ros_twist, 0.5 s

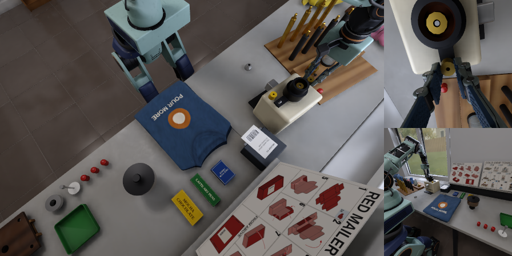R 630 258 195, 0 -1 -100, -100 5 0, 22. Base. Camera 651 -308 759, -29 22 -93, 68 73 -4

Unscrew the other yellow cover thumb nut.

twist: {linear: {x: 0.000, y: -0.001, z: 0.000}, angular: {x: -0.01, y: 0.00, z: 2.23}}
gripper: {position: 0.010}
cmd_vel: {linear: {x: 0.000, y: 0.000}, angular: {z: 0.000}}
